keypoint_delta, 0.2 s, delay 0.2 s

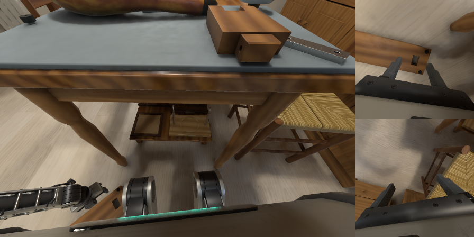R 566 252 107, 0 100 0, -50 0 87, 109. L -387 706 51, -6 100 5, 75 1 67, 66. Base. Head -5 53. Camera 880, 0 80 60, 100 0 0

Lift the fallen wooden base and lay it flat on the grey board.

R500500500 L535563506508501492507502494 B500500500
